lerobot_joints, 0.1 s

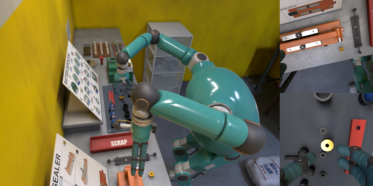R joints 125 58 -90 95 105 -83 41, 536 -122 68, 0 -1 -100, 93 36 -1, 34, tips 0 -26 145, 12 25 147, -12 25 147. L joints 40 132 1 86 -50 104 -81, 394 464 301, 0 0 -100, 0 -100 0, 126, tips 0 75 145, 12 -74 147, -12 -74 147. Torso joints 377. Base. Camera 397 858 862, 2 -78 -63, -99 -8 7
{"right_j1.pos": 125.1, "right_j2.pos": 57.8, "right_j3.pos": -89.6, "right_j4.pos": 94.5, "right_j5.pos": 104.5, "right_j6.pos": -82.7, "right_j7.pos": 40.9, "right_grip.pos": 27, "right_thumb_x.pos": 0.0, "right_thumb_y.pos": -26.1, "right_thumb_z.pos": 145.5, "right_index_x.pos": 11.5, "right_index_y.pos": 25.0, "right_index_z.pos": 146.7, "right_middle_x.pos": -11.5, "right_middle_y.pos": 25.0, "right_middle_z.pos": 146.9, "left_j1.pos": 39.8, "left_j2.pos": 131.7, "left_j3.pos": 0.9, "left_j4.pos": 86.4, "left_j5.pos": -50.4, "left_j6.pos": 104.2, "left_j7.pos": -81.1, "left_grip.pos": 100, "left_thumb_x.pos": 0.0, "left_thumb_y.pos": 75.1, "left_thumb_z.pos": 145.4, "left_index_x.pos": 11.5, "left_index_y.pos": -74.1, "left_index_z.pos": 146.5, "left_middle_x.pos": -11.5, "left_middle_y.pos": -74.1, "left_middle_z.pos": 146.5, "t1.pos": 376.8, "forward.pos": 0.0, "left.pos": 0.0, "turn_left.pos": 0.0}

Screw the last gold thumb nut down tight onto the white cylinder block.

{"right_j1.pos": 124.8, "right_j2.pos": 57.3, "right_j3.pos": -89.5, "right_j4.pos": 94.3, "right_j5.pos": 104.2, "right_j6.pos": -82.6, "right_j7.pos": 39.6, "right_grip.pos": 27, "right_thumb_x.pos": 0.0, "right_thumb_y.pos": -25.4, "right_thumb_z.pos": 145.4, "right_index_x.pos": 11.5, "right_index_y.pos": 25.1, "right_index_z.pos": 146.6, "right_middle_x.pos": -11.5, "right_middle_y.pos": 25.1, "right_middle_z.pos": 146.8, "left_j1.pos": 39.8, "left_j2.pos": 131.7, "left_j3.pos": 0.9, "left_j4.pos": 86.4, "left_j5.pos": -50.4, "left_j6.pos": 104.2, "left_j7.pos": -81.1, "left_grip.pos": 100, "left_thumb_x.pos": 0.0, "left_thumb_y.pos": 75.2, "left_thumb_z.pos": 145.4, "left_index_x.pos": 11.5, "left_index_y.pos": -74.1, "left_index_z.pos": 146.5, "left_middle_x.pos": -11.5, "left_middle_y.pos": -74.1, "left_middle_z.pos": 146.5, "t1.pos": 376.8, "forward.pos": 0.0, "left.pos": 0.0, "turn_left.pos": 0.0}
